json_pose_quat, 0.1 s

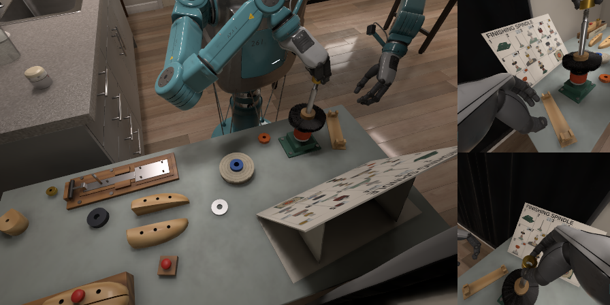R 483 -51 279, -1 46 -89, 100 0 -1, 14, tips 15 26 124, 15 65 125, 7 45 63. L 482 162 131, -20 -41 -89, -90 44 0, 33, tips 15 -23 124, 23 -71 125, 7 -71 125. Base. Camera 865 -467 661, -56 22 -80, 43 90 -5
{"right": {"position": [0.483, -0.051, 0.279], "rotation": [0.168, -0.687, -0.688, -0.163], "gripper": 0.014, "thumb": [0.015, 0.026, 0.124], "index": [0.015, 0.065, 0.125], "middle": [0.007, 0.045, 0.063]}, "left": {"position": [0.482, 0.162, 0.131], "rotation": [0.199, 0.516, -0.824, 0.126], "gripper": 0.033, "thumb": [0.015, -0.023, 0.124], "index": [0.023, -0.071, 0.125], "middle": [0.007, -0.071, 0.125]}, "base": [0.000, 0.000, 0.000]}

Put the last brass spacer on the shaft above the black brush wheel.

{"right": {"position": [0.483, -0.051, 0.263], "rotation": [0.167, -0.687, -0.688, -0.164], "gripper": 0.000, "thumb": [0.016, 0.037, 0.122], "index": [0.017, 0.056, 0.123]}, "left": {"position": [0.481, 0.161, 0.131], "gripper": 0.034, "thumb": [0.016, -0.024, 0.124], "middle": [0.007, -0.072, 0.125]}}
